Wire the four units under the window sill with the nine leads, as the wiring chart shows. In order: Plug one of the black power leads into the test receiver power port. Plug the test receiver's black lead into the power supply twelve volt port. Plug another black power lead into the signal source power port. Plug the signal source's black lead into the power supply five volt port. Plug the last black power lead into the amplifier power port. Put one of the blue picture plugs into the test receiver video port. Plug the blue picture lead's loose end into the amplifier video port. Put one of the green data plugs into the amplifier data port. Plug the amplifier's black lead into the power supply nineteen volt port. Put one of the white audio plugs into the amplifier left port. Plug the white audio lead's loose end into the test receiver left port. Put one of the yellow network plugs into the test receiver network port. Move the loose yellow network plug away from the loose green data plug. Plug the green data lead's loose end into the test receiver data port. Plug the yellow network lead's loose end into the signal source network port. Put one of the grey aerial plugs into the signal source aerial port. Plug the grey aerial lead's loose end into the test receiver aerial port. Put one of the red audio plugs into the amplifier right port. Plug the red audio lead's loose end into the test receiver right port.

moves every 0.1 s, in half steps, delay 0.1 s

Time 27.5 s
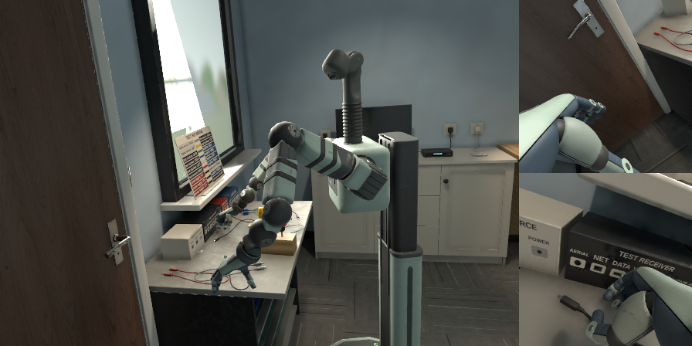C514 R439677668474587457414500552009t515524591i514555592m505536562r492533556e522585684 L473638479503598517599500485081t513510603i518411604m503410605r489410602e516544501

hold
hold
R497504488
R493510477499498498500
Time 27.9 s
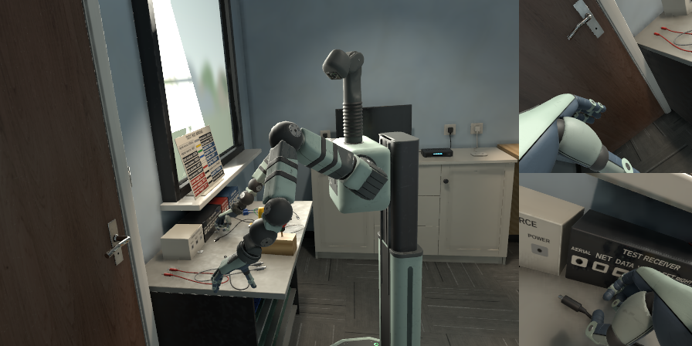C514 R439678668474586457414500552009t515524591i514555592m505536562r492533556e522586684 L473638479502598517599500485081t513510603i518411604m503410605r489410602e516544501

R492514480
R494518485
R498520490
R499518492
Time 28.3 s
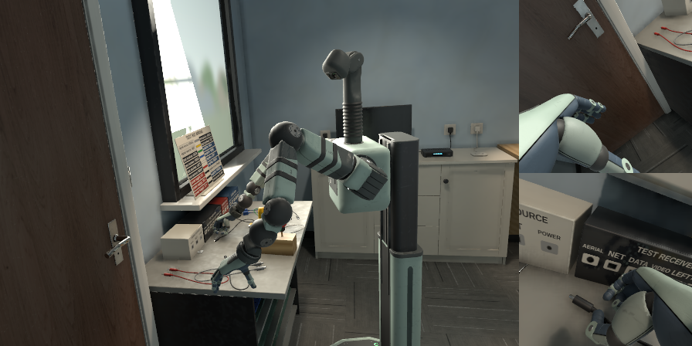C514 R437681664475587457414501551009t515524591i514555592m505536562r492533556e519589681 L473638479503598517599500485081t513510603i518411604m503410605r489410602e516544501

R500510496
hold
hold
hold
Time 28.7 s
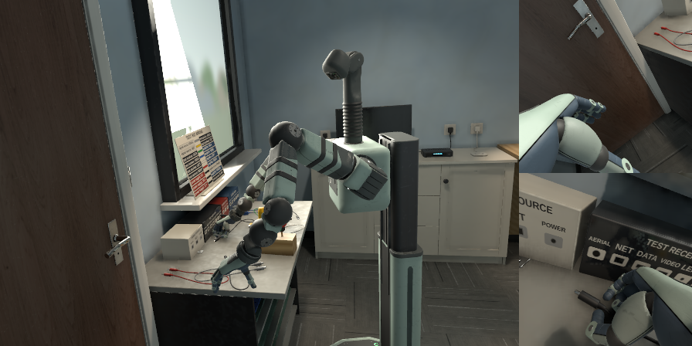C514 R436684663475587457414501551009t515524591i514555592m505536562r492533556e517591679 L473638479502598517599500485081t513510603i518411604m503410605r489410602e516544501

hold
R503502501
R502504499
R502506499
R500506500
R502506499
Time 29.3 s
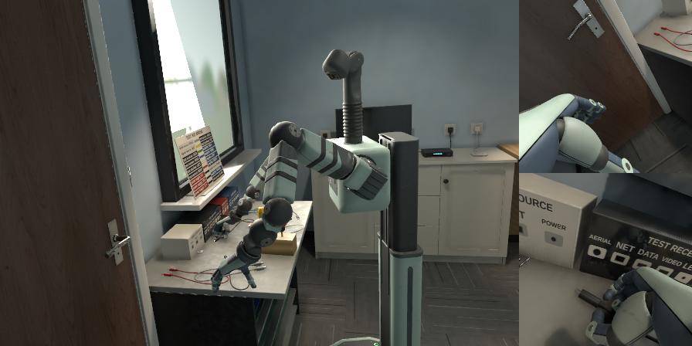C514 R436685663475587457414501551009t515524591i514555592m505536562r492533556e517592678 L473638479502598517599500485081t513510603i518411604m503410605r489410602e516544501

R504504499
R504506500
Rt500503500i501496500
R504506500502500499500t500504500i501495500
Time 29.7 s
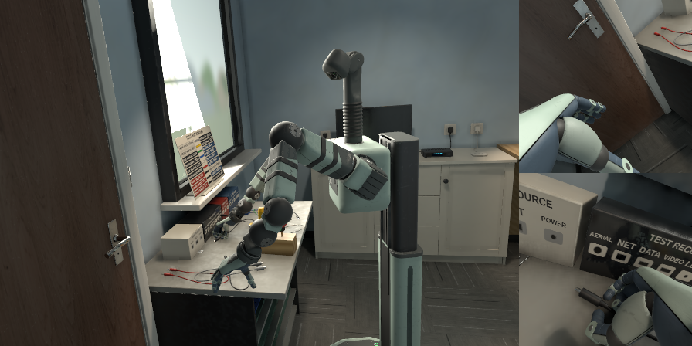C514 R436686663474586457414500551009t515524591i515555591m505536562r492533556e517593678 L473638479502598517599500485081t513510603i518411604m503410605r489410602e516544501

hold
Rt499503500i500495500
Ri500495500
R503506501t499502500
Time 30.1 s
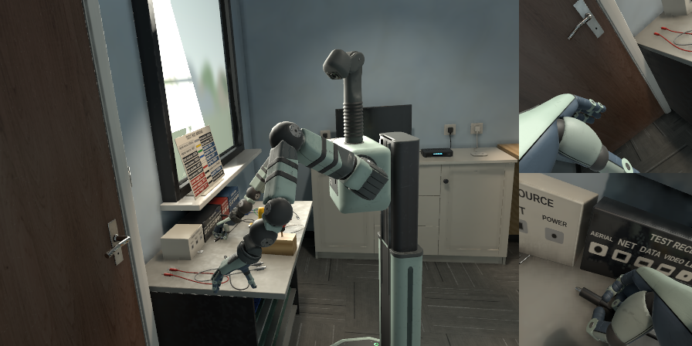C514 R436686663474587457414500551003t516527590i516550591m505536562r492533556e517593678 L473638479502598517599500485081t513510603i518411604m503410605r489410602e516544501

Rt499503500i500495500
Rt499503500
Rt499500499i500499499
Rt500503498i501497498m500501499r500501498
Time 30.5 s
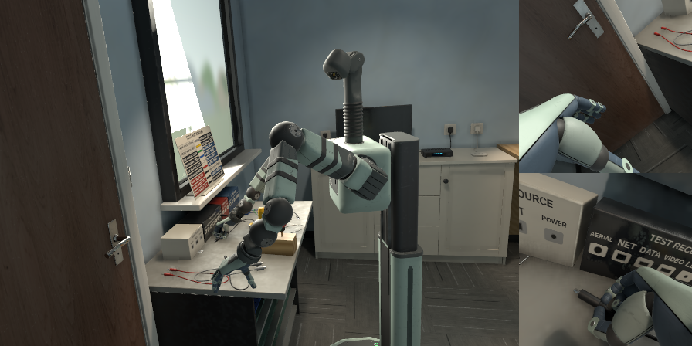C514 R436686663474587457414500551000t515529591i515546592m505536562r492533556e517593678 L473638479502598517599500485081t513510603i518411604m503410605r489410602e516544501

Rt500505497i501495497m501500497r500500497
Rt500505498
R504506500m500500497r500500498
Rm500500497r500500498
